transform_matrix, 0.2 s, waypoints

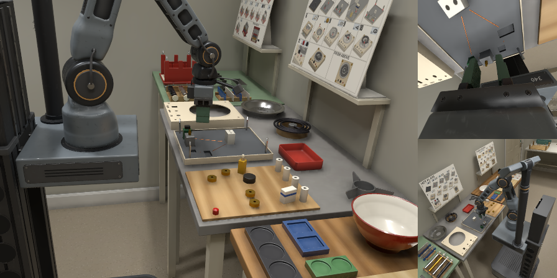R 374 76 119, 0 1 -100, -20 -98 -1, 32. Base. Camera 178 -964 501, 19 90 -40, 98 -19 5
matrix: 0.980 -0.199 -0.001 0.374 -0.199 -0.980 0.006 0.076 -0.002 -0.005 -1.000 0.119; gripper: 0.032
base: 0.000 0.000 0.000

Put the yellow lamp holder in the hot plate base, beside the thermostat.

matrix: 0.934 -0.358 0.005 0.395 -0.358 -0.934 -0.001 0.033 0.005 -0.001 -1.000 0.118
base: 0.000 0.000 0.001
